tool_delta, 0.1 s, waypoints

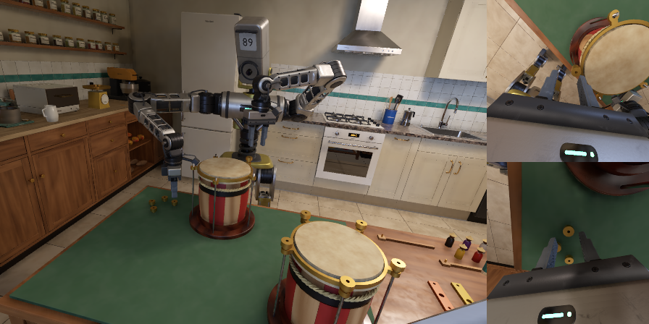R -235 500 911, 0 100 0, 31 0 -95, 42. L 74 271 914, 0 100 0, -91 0 -42, 39. Base. Camera 572, 3 36 93, 100 -8 0

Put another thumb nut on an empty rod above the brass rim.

R500500500500500498500 L495515511499500480500 B500500500
